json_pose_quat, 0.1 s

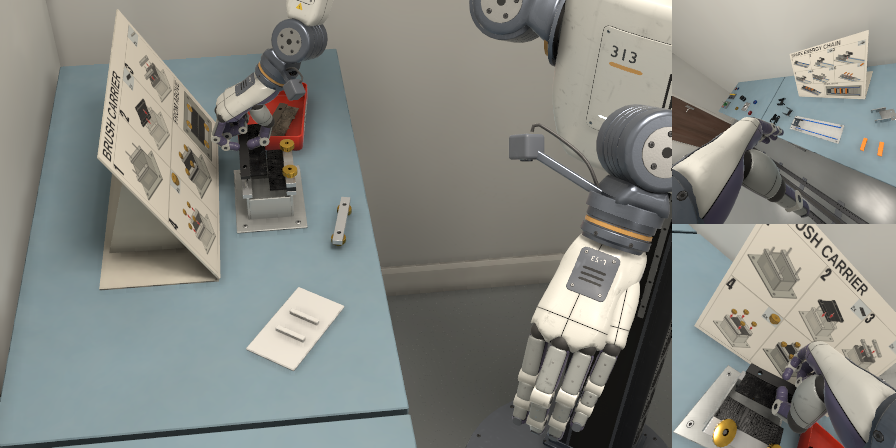R 180 -629 970, 0 1 -100, 63 -78 0, 4, tips 18 33 106, 18 59 109, 6 45 63, -10 42 56, -22 42 51. L 630 68 1285, 0 0 -100, -100 0 0, 96, tips 15 12 123, 21 -106 124, 4 -106 125, -13 -107 122, -28 -104 102. Camera 1237 217 1998, -63 -40 -66, -52 85 -1
{"right": {"position": [0.180, -0.629, 0.970], "rotation": [0.003, -0.943, -0.332, -0.002], "gripper": 0.004, "thumb": [0.018, 0.033, 0.106], "index": [0.018, 0.059, 0.109], "middle": [0.006, 0.045, 0.063], "ring": [-0.010, 0.042, 0.056], "little": [-0.022, 0.042, 0.051]}, "left": {"position": [0.630, 0.068, 1.285], "rotation": [0.000, 0.708, -0.707, 0.000], "gripper": 0.096, "thumb": [0.015, 0.012, 0.123], "index": [0.021, -0.106, 0.124], "middle": [0.004, -0.106, 0.125], "ring": [-0.013, -0.107, 0.122], "little": [-0.028, -0.104, 0.102]}}

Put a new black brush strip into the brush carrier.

{"right": {"position": [0.180, -0.631, 0.961], "rotation": [0.005, -0.946, -0.324, 0.001], "gripper": 0.000, "thumb": [0.018, 0.038, 0.103], "index": [0.019, 0.052, 0.105], "middle": [0.006, 0.045, 0.062], "ring": [-0.010, 0.042, 0.057], "little": [-0.021, 0.042, 0.051]}, "left": {"position": [0.629, 0.068, 1.285], "rotation": [0.000, 0.708, -0.706, 0.000]}}
